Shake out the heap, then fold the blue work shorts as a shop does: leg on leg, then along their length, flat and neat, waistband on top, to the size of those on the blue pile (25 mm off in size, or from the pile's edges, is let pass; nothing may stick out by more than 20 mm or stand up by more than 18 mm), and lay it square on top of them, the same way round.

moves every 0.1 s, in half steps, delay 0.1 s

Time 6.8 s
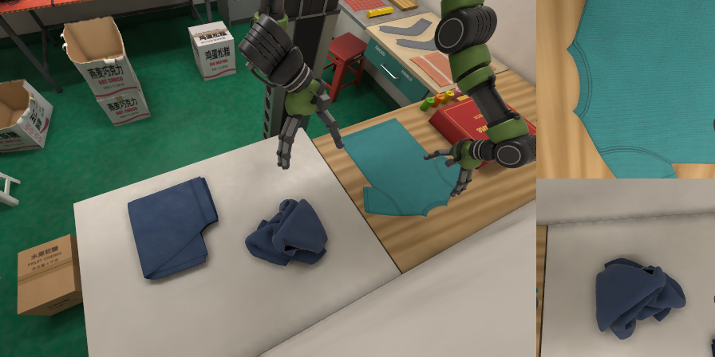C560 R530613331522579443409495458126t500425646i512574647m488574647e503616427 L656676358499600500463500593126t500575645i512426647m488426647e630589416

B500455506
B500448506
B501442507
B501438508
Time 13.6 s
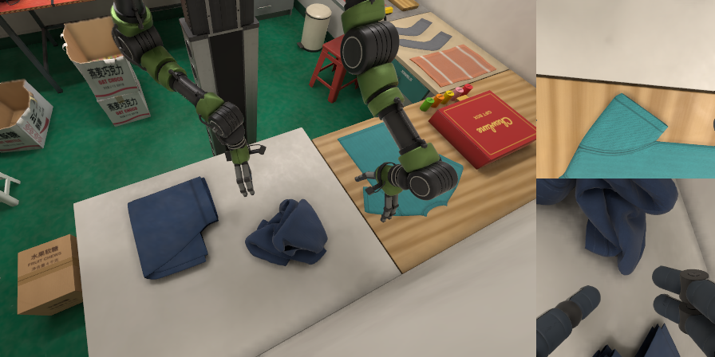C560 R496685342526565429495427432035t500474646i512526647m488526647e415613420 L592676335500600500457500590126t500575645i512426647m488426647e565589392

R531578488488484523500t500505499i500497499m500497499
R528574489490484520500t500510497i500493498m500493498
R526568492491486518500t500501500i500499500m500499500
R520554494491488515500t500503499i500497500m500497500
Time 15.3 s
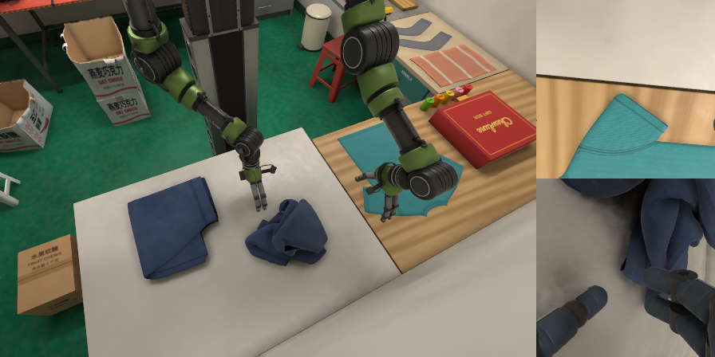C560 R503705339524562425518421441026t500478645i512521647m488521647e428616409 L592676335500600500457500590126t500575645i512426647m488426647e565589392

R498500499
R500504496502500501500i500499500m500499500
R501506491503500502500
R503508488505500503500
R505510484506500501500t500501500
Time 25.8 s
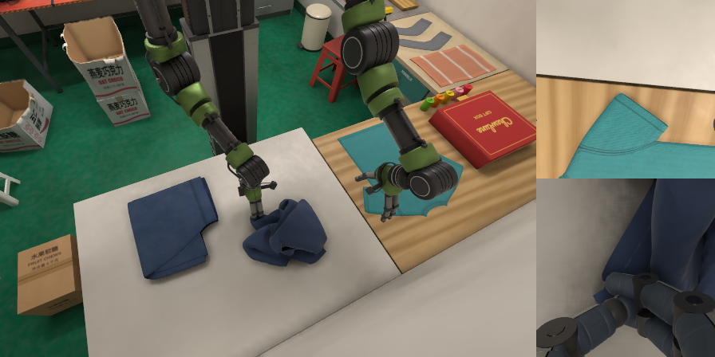C560 R500713333515588455526453416000t500508640i512495642m488495643e442616398 L592676335500600500457500590126t500575645i512426647m488426647e565589392

R491506515
R492506509
hold
hold
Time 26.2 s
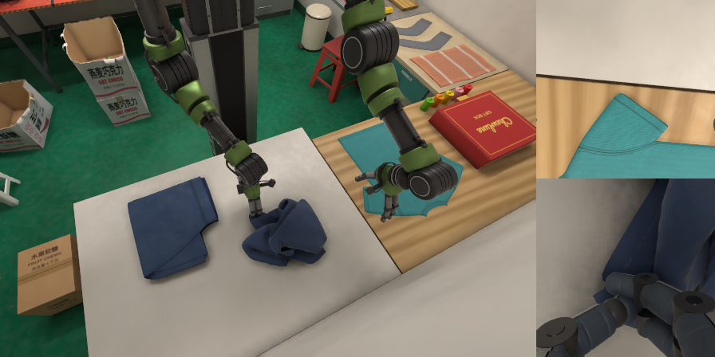C560 R500713334515588455526453416000t500508640i512495642m488495643e441616399 L592676335500600500457500590126t500575645i512426647m488426647e565589392

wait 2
R494502506
R494496506t500517487i500486491m500486491
R494486506t500505495i500497497m500497497
R496478507t500480504i500518503m500517503
R497470505503500502500t500464505i500532504m500531504
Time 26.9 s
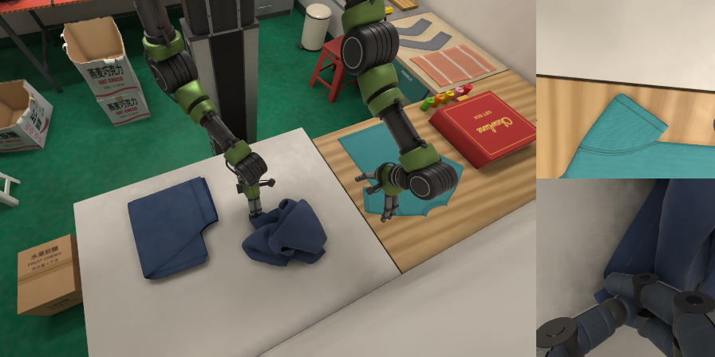C560 R499712335514588455527453416000t500506640i512496642m488496643e440616400 L592676335500600500457500590126t500575645i512426647m488426647e565589392

R499470506508498502500t500466506i500530505
R500474504516498505500
R500482504523496509500t500482502i500518502m500518502
R499486502527496509500
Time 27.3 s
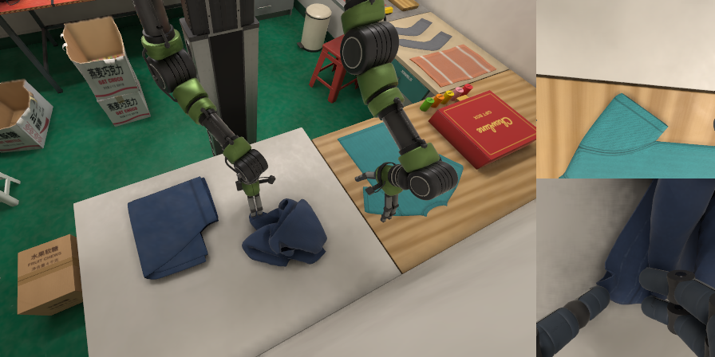C560 R499707336513591460528458414033t500474645i512524646m488524646e441616399 L592676335500600500457500590126t500575645i512426647m488426647e565589392

R498488503529496510500
R498488503530496509500t500498500
R499488506529496510500
R497490505529498510500
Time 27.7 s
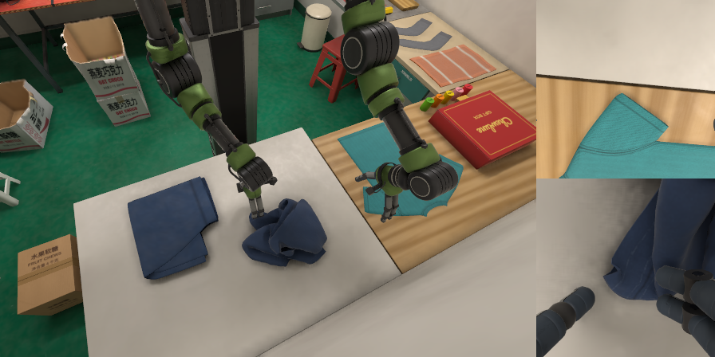C560 R499705337508597476532475409045t500468645i512530646m488530647e446615393 L592676335500600500457500590126t500575645i512426647m488426647e565589392

R500490504525498508500
R498492503521498508500
R498494503516498505500
R499496502510498503500
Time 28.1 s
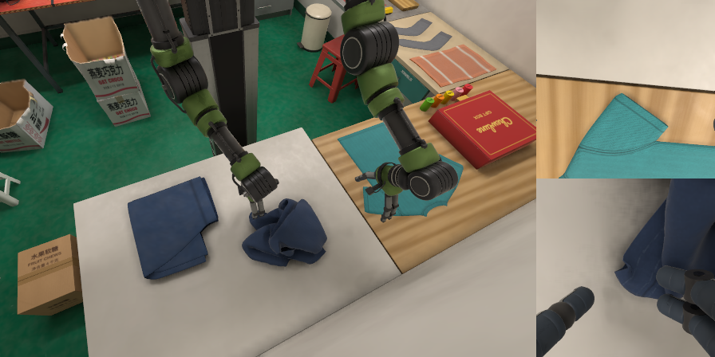C560 R498704337503599490535490407045t500468645i512531646m488530647e451614387 L592676335500600500457500590126t500575645i512426647m488426647e565589392

hold
R499498502
hold
hold
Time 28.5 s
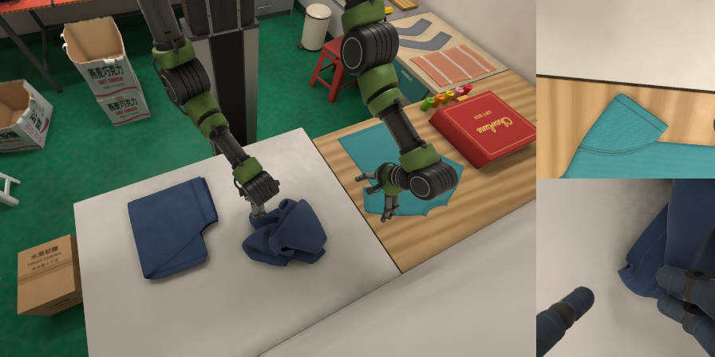C560 R498704338502600493535493407045t500468645i512531646m488530647e452614386 L592676335500600500457500590126t500575645i512426647m488426647e565589392

hold
R499502502
R499506502
R499512502
R499516502
R497520501
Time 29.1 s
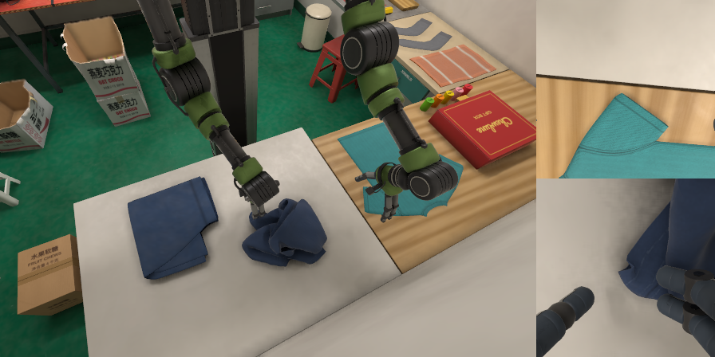C560 R498705338502600493535493407045t500468645i512531646m488530647e452613385 L592676335500600500457500590126t500575645i512426647m488426647e565589392

R498522499
R497522501
R500522500
R499522502
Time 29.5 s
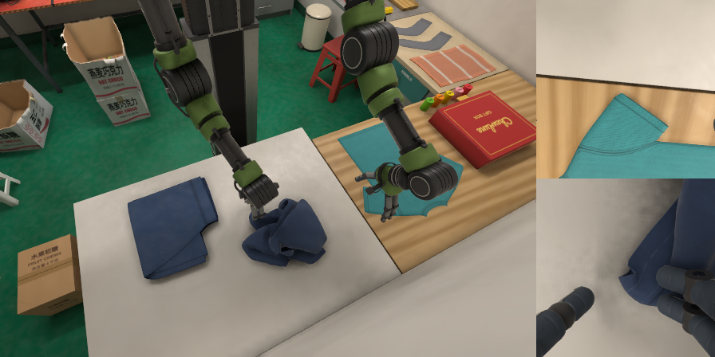C560 R498709337502600493535493407045t500468645i512531646m488530647e454613384 L592676335500600500457500590126t500575645i512426647m488426647e565589392

R499520502
R499516502
R500512500
hold
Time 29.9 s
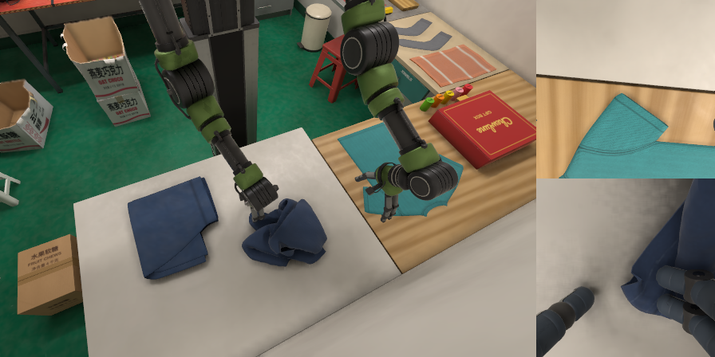C560 R498712337502600493535493407045t500468645i512531646m488530647e455612382 L592676335500600500457500590126t500575645i512426647m488426647e565589392

Rt500502500i500499500m500498500
Rt500507499i500495499m500494499
Rt500513497i500490498m500489498
Rt500517496i500487497m500487497
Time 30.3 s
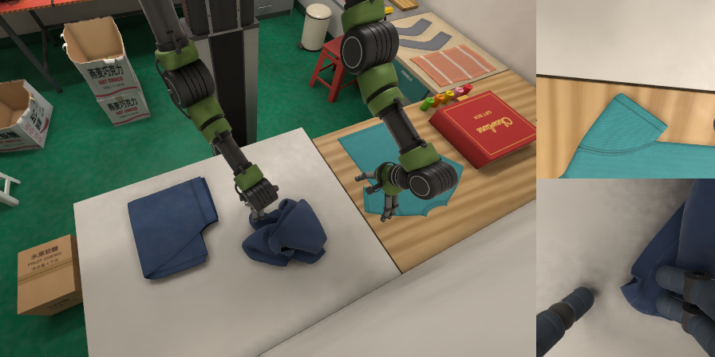C560 R498713337502600494536493407041t500470644i512528646m488528646e456612381 L592676335500600500457500590126t500575645i512426647m488426647e565589392

Rt500515496i500488497m500488497
Rt500494503i500504502m500505502
Rt500489504i500508503m500509503
Ri500511504m500512504
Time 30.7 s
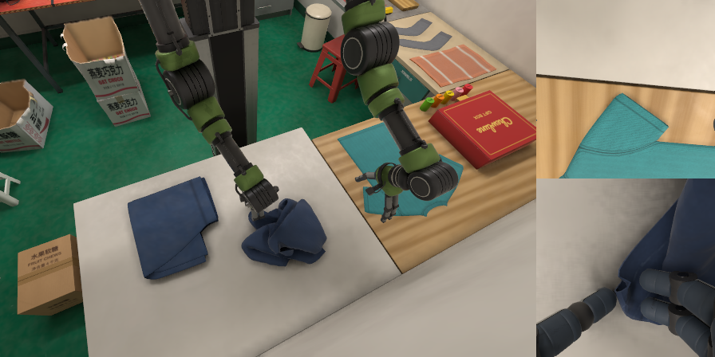C560 R499713337502600493535493407022t500481643i512520645m488520645e455612382 L592676335500600500457500590126t500575645i512426647m488426647e565589392

Rt500492502i500508502m500509502
R496504502t500497502i500502501m500502501
Rt500502500i500496499m500496499
Rt500507499i500491498m500491498
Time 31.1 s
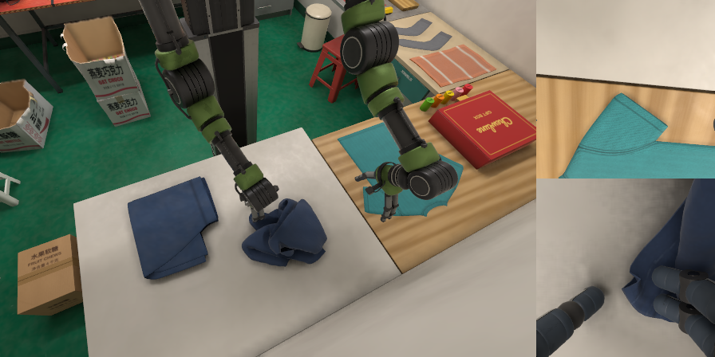C560 R498712337502600493535493407035t500476645i512528647m488528647e455612382 L592676335500600500457500590126t500575645i512426647m488426647e565589392

Rt500515495i500486496m500485496
Rt500521492i500482494m500482494
Rt500515494i500487496m500486496
Rt500488505i500507503m500507503
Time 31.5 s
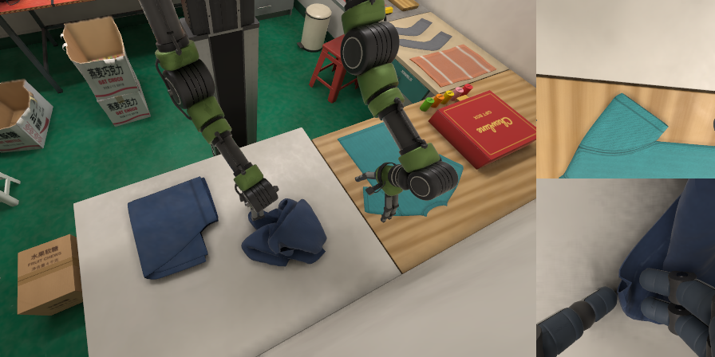C560 R498713337502600493535493407004t500492639i512513643m488513643e455612382 L592676335500600500457500590126t500575645i512426647m488426647e565589392

Rt500481507i500513505m500513505
Rt500482507i500512505m500512505
Rt500492503i500509504m500509504
Rt500499502i500500502m500500502
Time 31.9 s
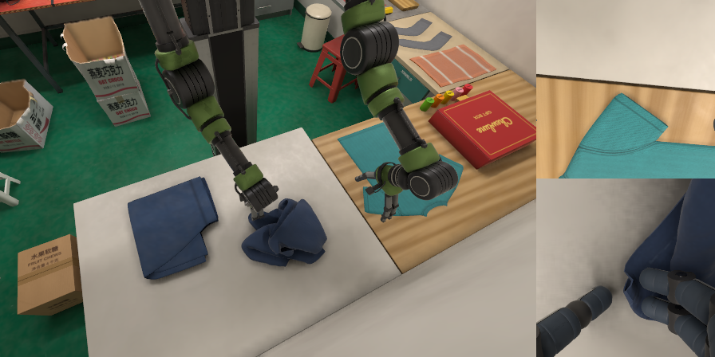C560 R498713337502600493535493407024t500480645i512521647m488521647e455612382 L592676335500600500457500590126t500575645i512426647m488426647e565589392

Rt500504499i500496499m500495499
Rt500512496i500489496m500488496
Rt500518493i500485494m500484494
Rt500512495i500489496m500489496
